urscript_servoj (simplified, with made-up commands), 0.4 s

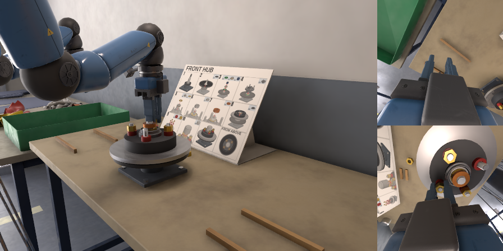R joints -22 14 95 0 -108 88, 482 -52 138, 0 0 -100, -91 -41 0, 20. L joints 25 8 110 0 -110 0, 459 396 186, 14 7 -99, 42 -91 0, 30. Torso joints 837. Base. Camera 32 -735 341, 62 74 -26, 76 -65 -2
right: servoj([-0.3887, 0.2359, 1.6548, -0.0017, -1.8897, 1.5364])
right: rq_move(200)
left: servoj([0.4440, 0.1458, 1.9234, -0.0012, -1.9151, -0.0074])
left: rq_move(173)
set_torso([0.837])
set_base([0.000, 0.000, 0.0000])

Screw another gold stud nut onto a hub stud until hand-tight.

right: servoj([-0.3892, 0.2334, 1.6556, 0.0026, -1.8893, 2.3820])
right: rq_move(255)
left: servoj([0.4470, 0.1457, 1.9235, 0.0004, -1.9151, -0.0097])
set_base([0.000, 0.000, 0.0002])
